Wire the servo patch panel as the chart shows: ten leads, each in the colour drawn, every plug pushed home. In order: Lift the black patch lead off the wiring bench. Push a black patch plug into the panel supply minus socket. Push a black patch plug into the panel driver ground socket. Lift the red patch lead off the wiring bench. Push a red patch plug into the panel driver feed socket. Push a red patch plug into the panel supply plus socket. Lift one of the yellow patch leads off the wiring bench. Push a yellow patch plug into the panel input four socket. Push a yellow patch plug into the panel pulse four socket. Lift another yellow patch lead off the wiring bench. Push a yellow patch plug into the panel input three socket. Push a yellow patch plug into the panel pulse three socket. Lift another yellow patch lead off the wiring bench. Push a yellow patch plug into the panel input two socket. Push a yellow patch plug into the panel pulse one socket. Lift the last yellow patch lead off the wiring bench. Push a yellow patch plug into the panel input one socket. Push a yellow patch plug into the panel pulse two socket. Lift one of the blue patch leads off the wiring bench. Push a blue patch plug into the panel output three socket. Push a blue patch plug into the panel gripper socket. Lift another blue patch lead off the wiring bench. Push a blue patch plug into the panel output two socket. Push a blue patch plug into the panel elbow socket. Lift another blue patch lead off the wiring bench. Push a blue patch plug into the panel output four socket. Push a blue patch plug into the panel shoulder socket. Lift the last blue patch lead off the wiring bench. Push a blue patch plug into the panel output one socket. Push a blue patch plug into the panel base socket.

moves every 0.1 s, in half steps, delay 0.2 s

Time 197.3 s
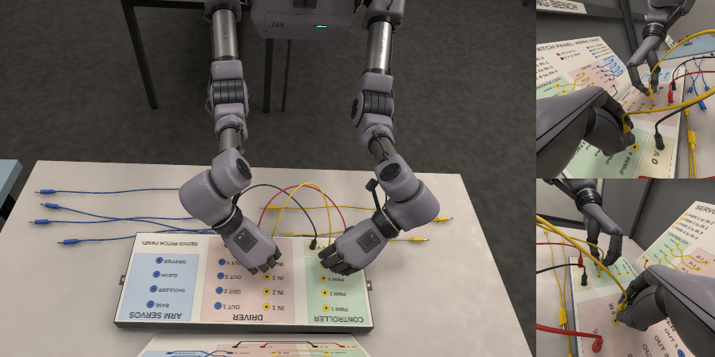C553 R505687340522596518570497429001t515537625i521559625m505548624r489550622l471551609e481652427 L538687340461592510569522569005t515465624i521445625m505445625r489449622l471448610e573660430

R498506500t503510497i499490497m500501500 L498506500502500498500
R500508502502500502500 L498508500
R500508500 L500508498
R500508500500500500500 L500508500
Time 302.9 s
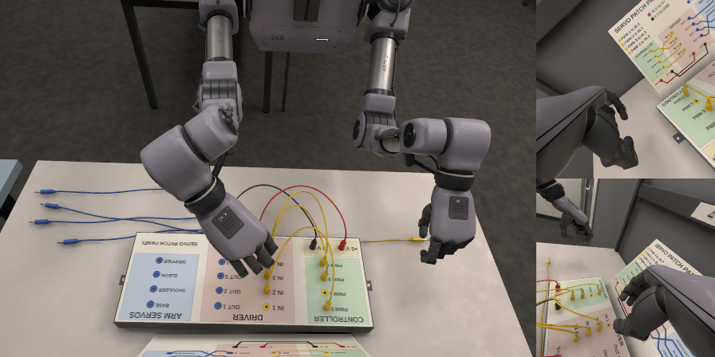C553 R498646325518597514570498429032t514524625i523570626m505570626r487570622l467571609e478636405 L583662334500600496505504600016t516475609i523432610m505457574r489460566l473462560e574667417

L533566574504472502500t500501500
L523572572506478504500t500498499i500504499m500500499r500500499l500500499
L521576566506484504500t500500499i500501500m500500501
L527580560506488502500t500499499m500500501
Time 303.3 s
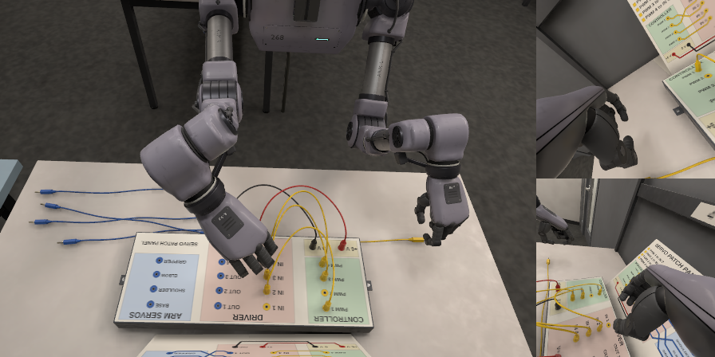C553 R498646325518597515570498429032t514524625i523570626m505570626r487570622l467571609e478635405 L591675350501600497482503598014t516475609i523435610m505456574r489460566l473462560e574681430

L541576552t500499500i500498500
L550568539i500499500r500500501
L546552528500502500500
L530538518498504500500m500500499
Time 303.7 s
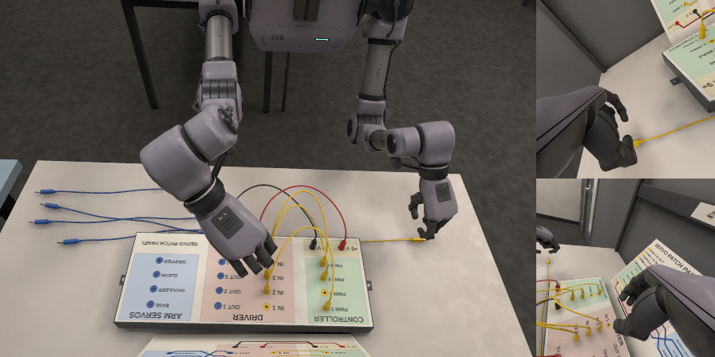C553 R498646325518597514570498429032t514524625i523570626m505570626r487570622l467571609e478635405 L598692363500600500475500597012t516473608i523435609m505456575r489460566l473462559e580693446

L514522510
hold
hold
hold
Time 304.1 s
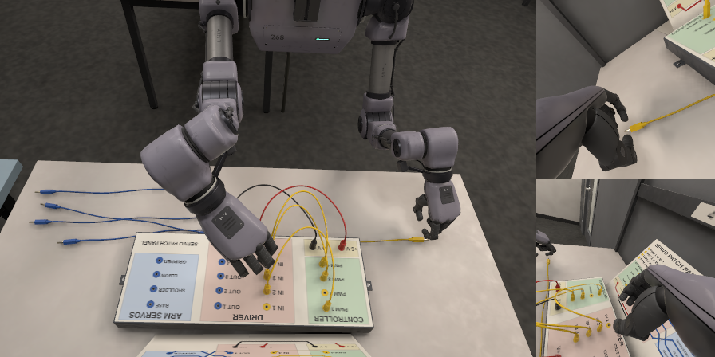C553 R498646325518597514570498429032t514524625i523570626m505570626r487570622l467571609e478635405 L604699366500600499477501597012t516473608i523435609m505456574r489460566l473462559e590697456

hold
hold
L500504498
L500508494502500500500
L498516490
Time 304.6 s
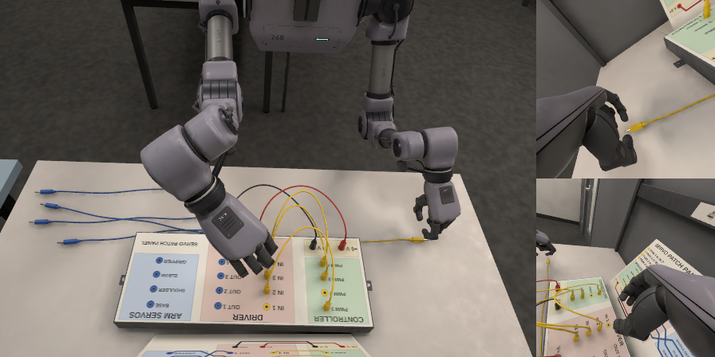C553 R498646325518597514570498429032t514524625i523570626m505570626r487570622l467571609e478636405 L604699366500600499477501597012t516473608i523435609m505456574r489460566l473462559e590697456

L498522486500498500500
L500526484
L500528482
L500528488
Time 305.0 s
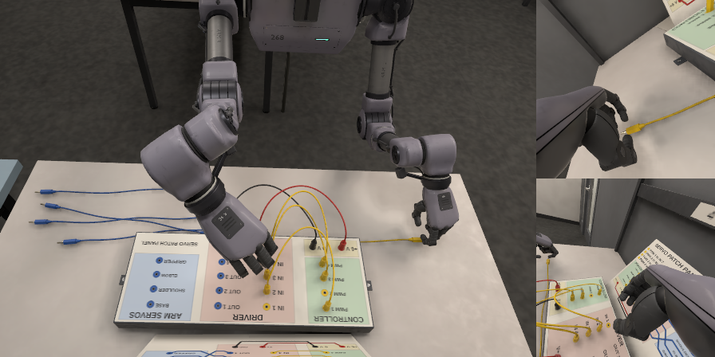C553 R498646325518597514570498429032t514524625i523570626m505570626r487570622l467571609e478636405 L604703364500600500476500597012t516473608i523435609m505456574r489460566l473462559e589697456

L500528496
L500520500
L500512502
L500506502
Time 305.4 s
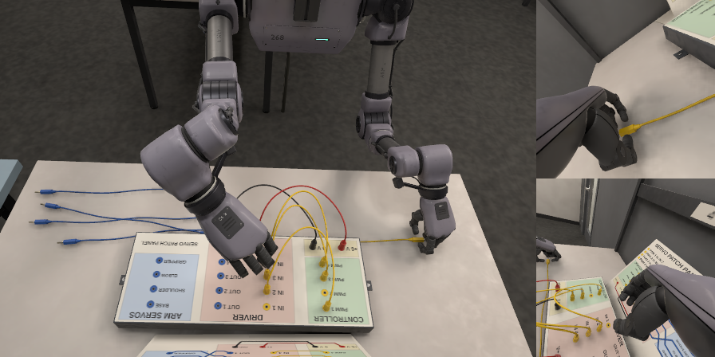C553 R498646325518597514570498429032t514524625i523570626m505570626r487570622l467571609e478636405 L604709362500600500476500597012t516473608i523435609m505456574r489460566l473462559e589697457

hold
hold
Lt500498500i500502500
Lt500495500i500505500
hold
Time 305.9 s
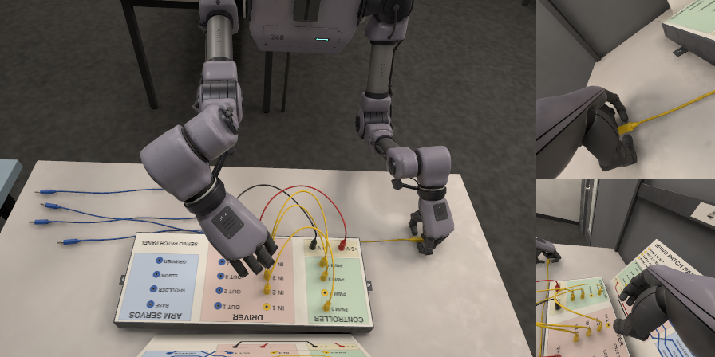C553 R498646325518597514570498429032t514524625i523570626m505570626r487570622l467571609e478636405 L604710362500600500476500597012t516473608i523435609m505456574r489460566l473462559e589697458

Li500505500
Lt500498500i500505500
Lt500498500i500505500
Lt500497500i500501500
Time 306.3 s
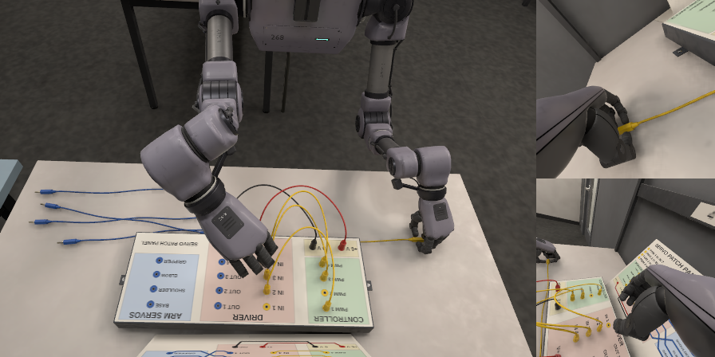C553 R498646325518597514570498429032t514524625i523570626m505570626r487570622l467571609e478636405 L604710362500600500476500597004t516468608i522441610m505456574r489460566l473462559e589697458

Lt500495497i499505496m500500499r500500498
Lt501488494i499512492m500500497r500500497l500500497
Lt503483491i499517489r500500497
L500498500t503485492i499514491m500500497r500500497
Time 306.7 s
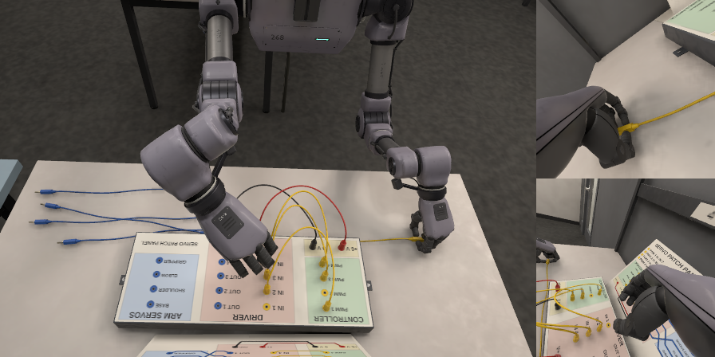C553 R498646325518597514570498429032t514524625i523570626m505570626r487570622l467571609e478636405 L604710362500600500476500597001t515466608i522443609m505456573r489460565l473462559e589697457

L500490500t504483492i499517490m500500497r500500497l500500498
L500474500m500500497r500500497l500500498
L500450500i499517489m500500497r500500497l500500498
L496426498t504483491m500500497r500499497l500499498
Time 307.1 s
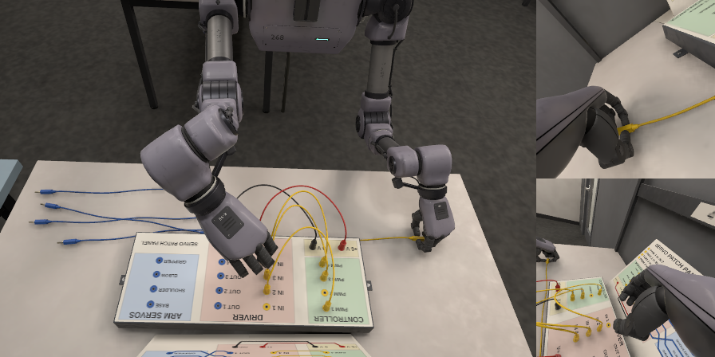C553 R498646325518597514570498429032t514524625i523570626m505570626r487570622l467571609e478636405 L604709362500600500476500597000t515465608i522445609m505456569r489460561l473462555e589697457

L486412496
L474412498m500500497r500499498l500499498
L464420500
L460430500
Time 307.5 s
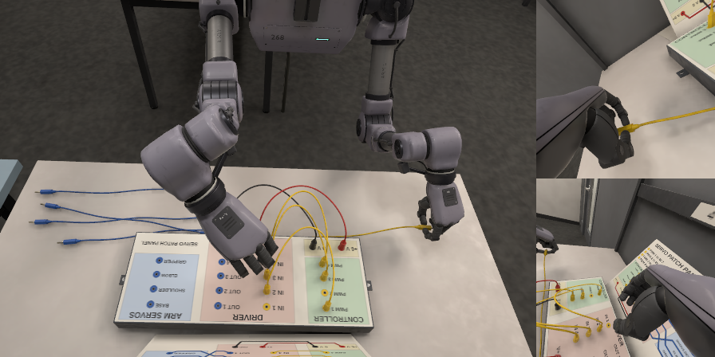C553 R498646325518597514570498429032t514524625i523570626m505570626r487570622l467571609e478636405 L602692362500600499476501597000t515465608i522445610m505456566r488459558l473461553e587694450

L468448500m500499498r500499499l500499499
L480470500
L492488502
hold
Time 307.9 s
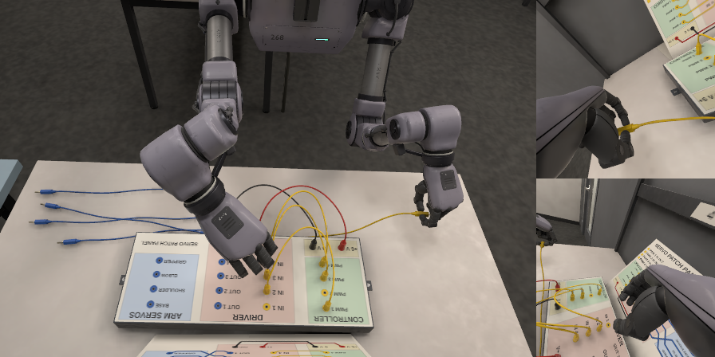C553 R498646325518597514570498429032t514524625i523570626m505570626r487570622l467571609e478636405 L595679362500600499476501597000t515465608i522445610m505456564r488459557l472461552e577689440

hold
hold
B497499500
B489498500
B478495500
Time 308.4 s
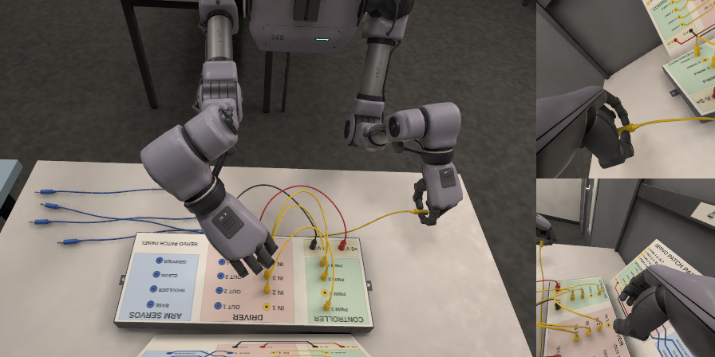C553 R498646325518597514570498429032t514524625i523570626m505570626r487570622l467571609e478636405 L594678362500600500476500597000t515465608i522445610m505455562r488458556l472460551e575688439

B467492500
B457490500
B449488500
L500500502 B443486500
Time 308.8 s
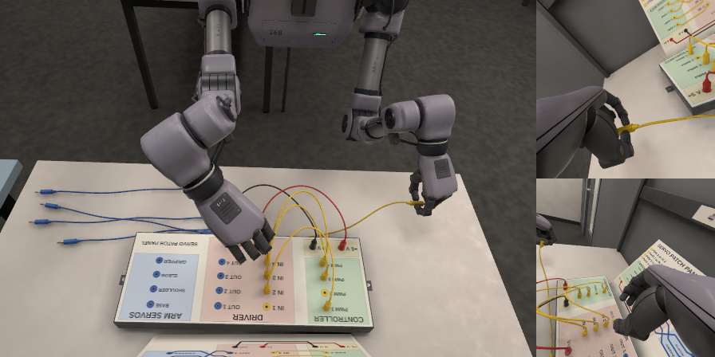C553 R496646333518597514570498429032t514524625i523570626m505570626r487570622l467571609e476635413 L592678370500600500476500597000t515465608i522445610m505455562r488458556l472460551e573688447

B440486500
B437485500
B438486500
B441486500
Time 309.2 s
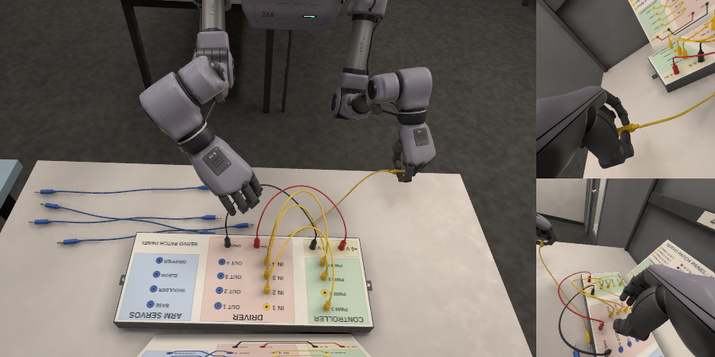C553 R491646358518597514570498429032t514524625i523570626m505570626r487570622l467571609e471635438 L587678395500600500476500597000t515465608i522445610m505455562r488458556l472460551e568688472

B445487500
B453489500
Li499517487r500499499 B461491500
B470493500
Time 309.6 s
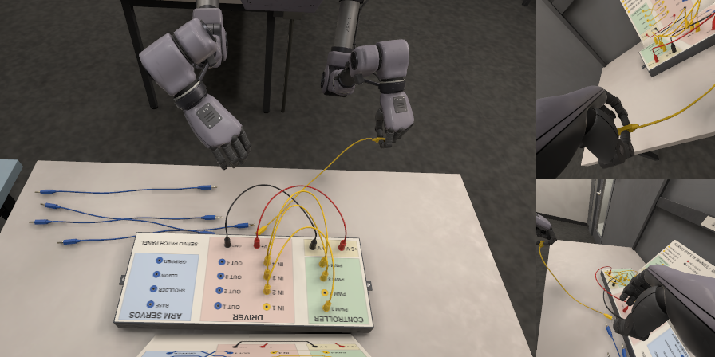C553 R486646382518597514570498429032t514524625i523570626m505570626r487570622l467571609e465636464 L582678419500600500476500597000t515465608i522445610m505455562r488458556l472460551e562688498

B482496500
B493498500
hold
hold
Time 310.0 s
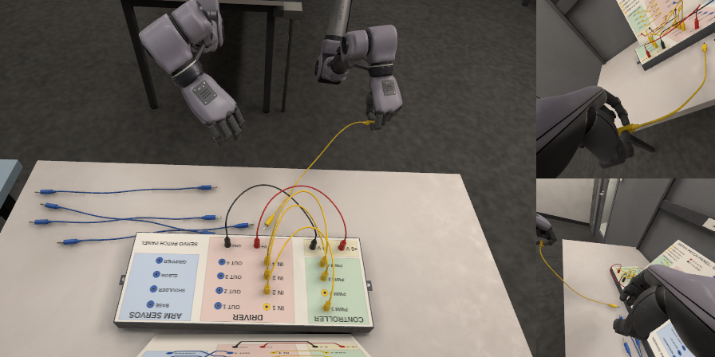C553 R482646398518597515570498429032t514524625i523570626m505570626r487570622l467571609e462636478 L578678435500600500476500597000t515465608i522445610m505455562r488457556l472460551e560688512

hold
hold
hold
hold
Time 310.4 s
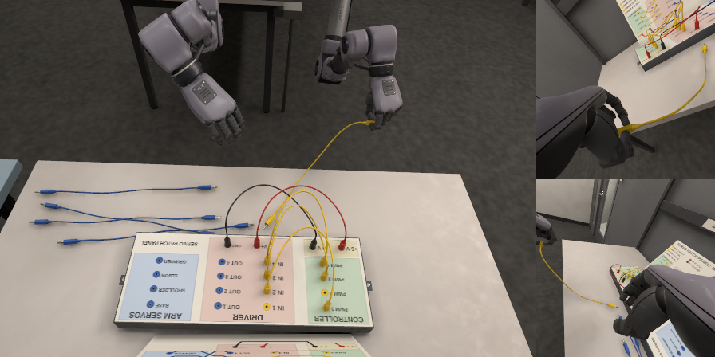C553 R482646398518597514570498429032t514524625i523570626m505570626r487570622l467571609e462635478 L578678435500600500476500597000t515465608i522445610m505455562r488457555l472460551e559688512

L494498496500504502500
L484496492498510504500
L472488484496518508500
R500502500 L460480478494524512500
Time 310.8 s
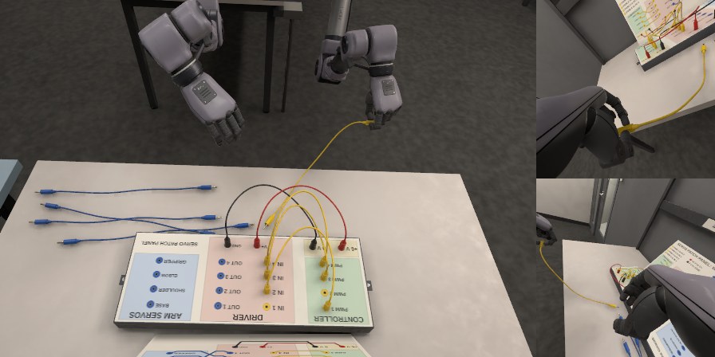C553 R482646398518597514570498429032t514524625i523570626m505570626r487570622l467571609e462636478 L578678435499600500477500597000t515465608i522445610m505455562r488457555l472460551e559688512

L452468474490528512500
R500504500 L446458473486532512500
R500506500 L446448473484532512500
R502508500 L448438473484532512500
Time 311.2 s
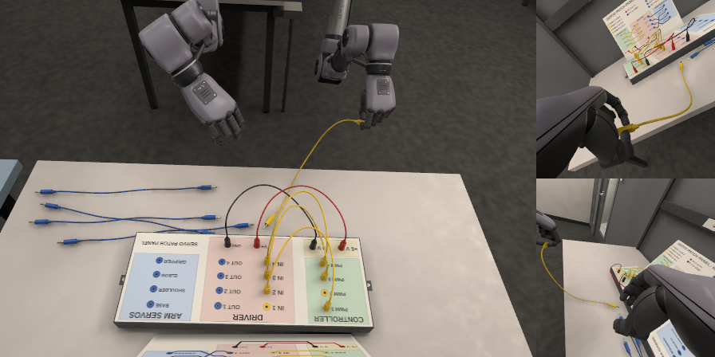C553 R482646398518597514570498429032t514524625i523570626m505570626r487570622l467571609e462636478 L569673431492600496494504600000t515465608i522445610m505455562r488457555l472460551e559685509

R502508500 L448428475482532510500
R502510498 L450422476478530508500
R502510500 L452414478476528506500
R502512500 L456408482476526506500
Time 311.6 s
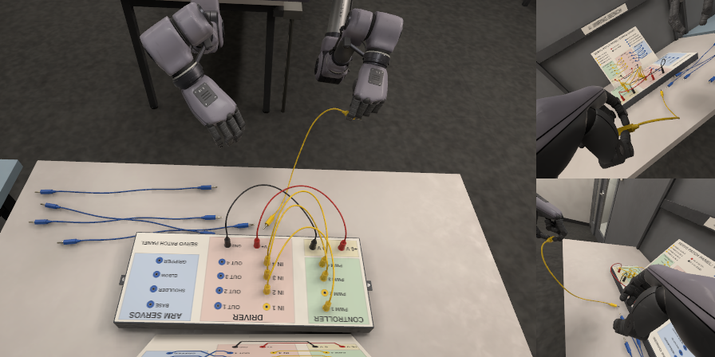C553 R482648398518597514570498429032t514524625i523570626m505570626r487570622l467571609e462637479 L557660425482598487518516597000t515465608i522445610m505455562r488457555l472460551e557679502

R504514498502498498500 L460402486474524504500
R506520498 L464400488472522502500
R508538496500498498500 L468402488474518500500
R512558492500498498500 L470406486476516500500
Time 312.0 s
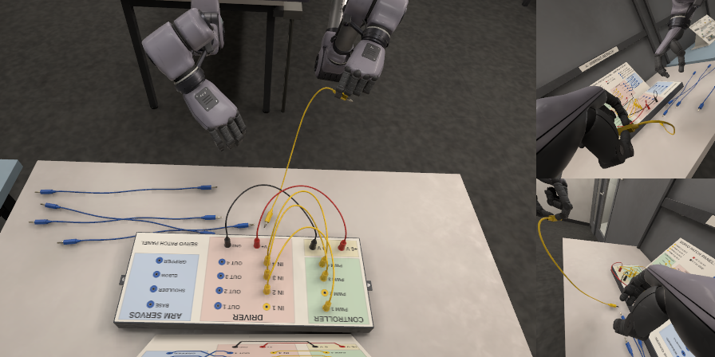C553 R483651398518597515570498429032t514524625i523570626m505570626r487570622l467571609e462638479 L547640420475593474536534587000t515465608i522445610m505455562r488457555l472460551e555671494

R514570490502498498500 L470424474480514502500
R516576492502496496500 L468442458486510502500
R514572494 L468460452494508502500
R512562496502498498500 L470472454496506502500
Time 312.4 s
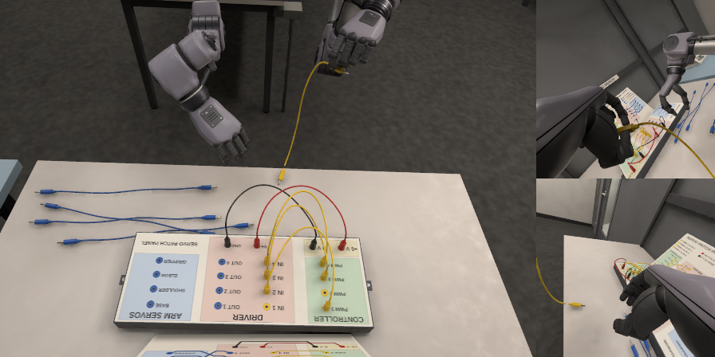C553 R485662396519597516572498430032t514524625i523570626m505570626r487570622l467571609e463641480 L539620416470587461546549574000t515465608i522445610m505455562r488457555l472460551e553660487

R512556498 L474482458498506502500
R508550500 L478486462498504502500
R508546502500500498500 L480488466498502502500t506483491i499518486
R508544502502498498500 L480490470500502502500
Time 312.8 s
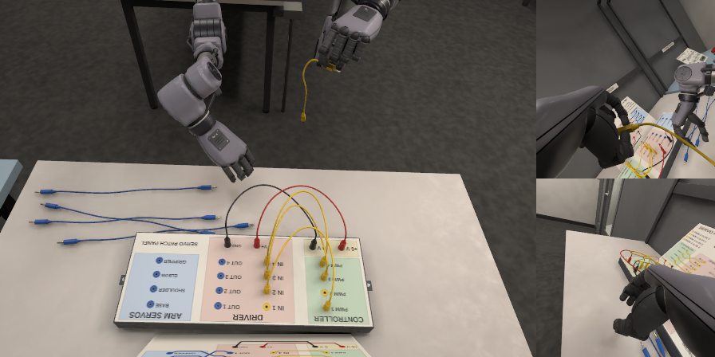C553 R488676396521596518573497432032t514524625i523570626m505570626r487570622l467571609e464643481 L532613406467586461550551570000t515465608i522445610m505455562r488457555l472460551e551651483

R506542502 L480490470500502502500
R506540502 L482490470498502502500
R506540504 L482490474498502500500
R506538506 L484492478
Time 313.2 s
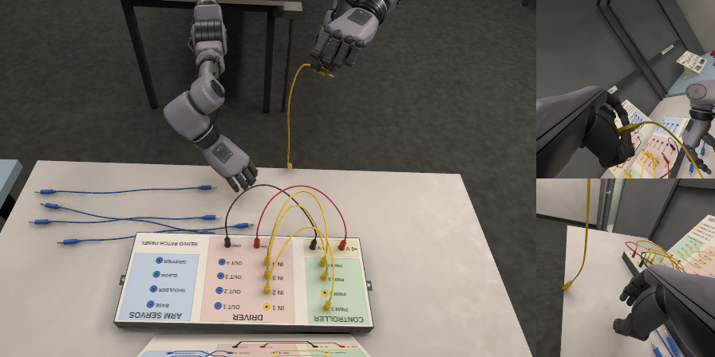C553 R490686396521596520574498432032t514524625i523570626m505570626r487570622l467571609e464645481 L528610399465585461550552569000t516465608i522445610m505455562r488457555l472460551e550646481

R504526504500500500500 L488494484
R502514500 L494498490
R502508500
hold
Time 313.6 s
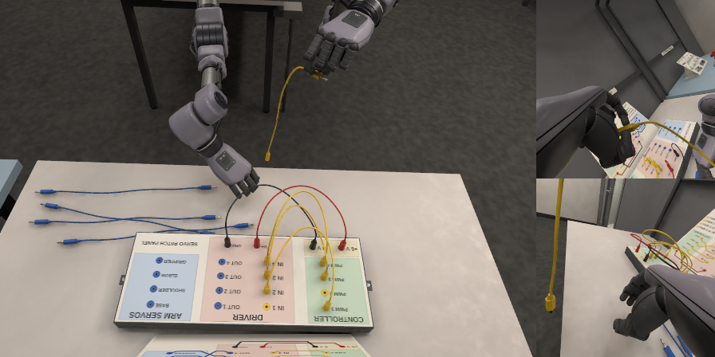C553 R491694397521596520574498432032t514524625i523570626m505570626r487570622l467571609e465647482 L524608394465585461551552568000t516465608i522445610m505455562r488457555l472460551e549641479

L500498500
Lt504483492
hold
hold
